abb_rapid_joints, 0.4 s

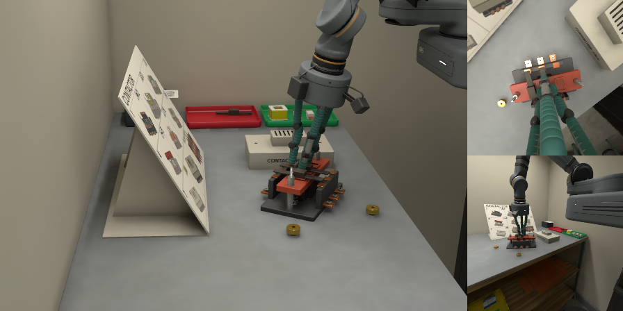R joints 2 -52 43 124 -52 19 92, 468 199 933, 18 -11 -98, -2 -99 10, 22. Torso joints 877. Base. Camera 722 1446 1427, -9 -93 -36, -100 9 1
MoveAbsJ [2.1,-52.0,42.9,124.1,-52.2,18.7,92.0], vmax, fine, tool0;
g_MoveTo 21.7;
Set_torso [876.9];
Set_base [0.0,0.0,0.0];

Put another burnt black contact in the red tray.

MoveAbsJ [0.8,-50.4,41.1,125.1,-50.6,19.2,89.7], vmax, fine, tool0;
g_MoveTo 14.6;
